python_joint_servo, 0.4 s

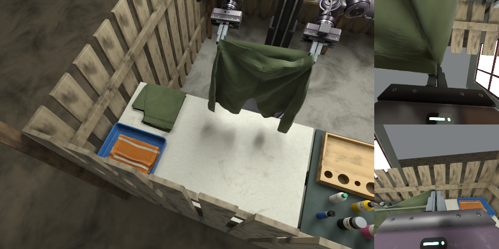R joints 30 50 -16 125 -37 -55 82, 611 -220 579, 97 5 -24, 5 -100 0, 3. L joints 63 45 -54 121 -39 -68 -77, 613 107 578, 97 -6 -24, 6 100 0, 2. Torso joints 935. Base. Camera 1257 -40 1211, -39 -24 -89, -36 93 -9
right.servo_j([0.531, 0.871, -0.285, 2.186, -0.646, -0.965, 1.423])
right.gripper.move(0.003)
left.servo_j([1.095, 0.789, -0.951, 2.115, -0.689, -1.189, -1.348])
left.gripper.move(0.002)
torso.move(0.935)
base.move(0.000, 0.000, 0.000)

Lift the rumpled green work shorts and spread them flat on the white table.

right.servo_j([0.532, 0.873, -0.289, 2.178, -0.636, -0.966, 1.415])
right.gripper.move(0.000)
left.servo_j([1.101, 0.796, -0.957, 2.111, -0.681, -1.183, -1.355])
left.gripper.move(0.000)
base.move(-0.106, -0.026, -0.004)
